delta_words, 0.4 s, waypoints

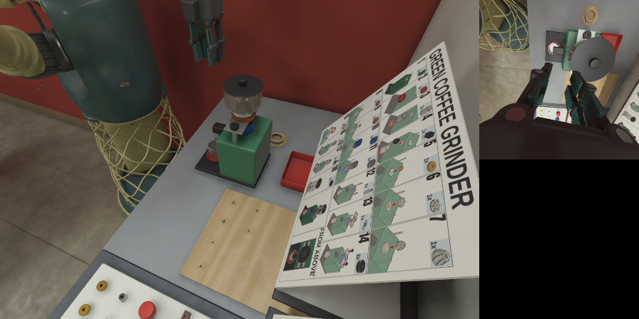R -85 296 626, 1 100 -1, 83 -1 -55, 35. Camera 1491, -1 75 66, 100 2 0

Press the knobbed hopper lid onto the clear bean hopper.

R left 55 away 5 tipaway 0
